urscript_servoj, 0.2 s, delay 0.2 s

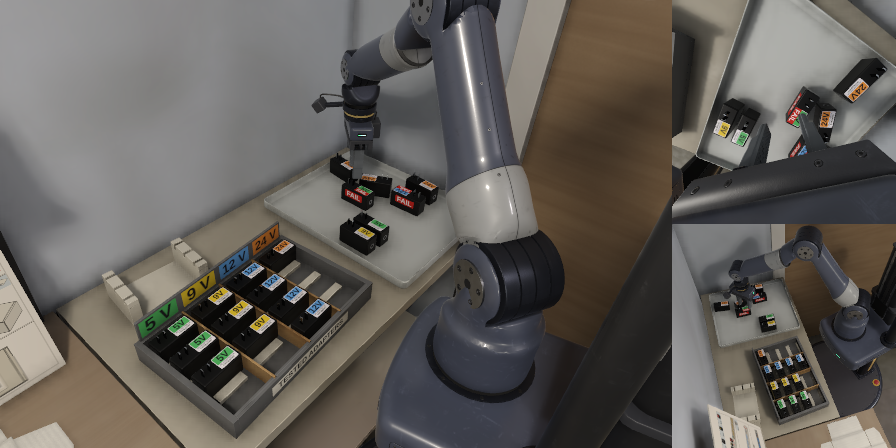R joints 42 43 76 0 61 -75, 434 -338 124, -1 1 -100, 54 -84 -1, 42. Torso joints 499. Base. Camera 53 535 705, 35 -71 -62, -89 -46 3
servoj([0.7362, 0.7570, 1.3295, 0.0048, 1.0648, -1.3097])
rq_move(158)
set_torso([0.499])
set_base([0.000, 0.000, 0.0000])

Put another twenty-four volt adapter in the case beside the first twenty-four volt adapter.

servoj([0.8670, 0.9125, 1.1243, -0.0060, 1.1073, -1.1363])
